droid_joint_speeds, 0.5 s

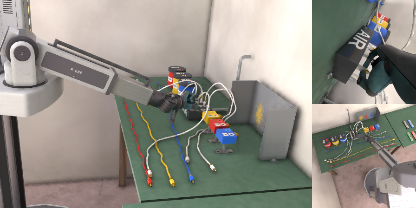R joints -25 66 157 -72 33 -20, 719 416 868, 92 31 -24, -32 95 0, 0, tips 19 38 105, 21 58 103, 7 31 67, -8 28 61, -17 31 54. Torso joints 695. Base. Camera 678 -1195 1518, -10 92 -38, 99 13 5

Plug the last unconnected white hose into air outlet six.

[0.00, 0.01, 0.001, -0.02, 0.00, 0.02, 1.00, -0.001, -0.014, 0.009, -0.004, 0.011, 0.007, 0.000, 0.003, 0.012, -0.002, 0.003, 0.007, 0.001, -0.001, 0.012, 0.001, 0.000, 0.000, 0.000]
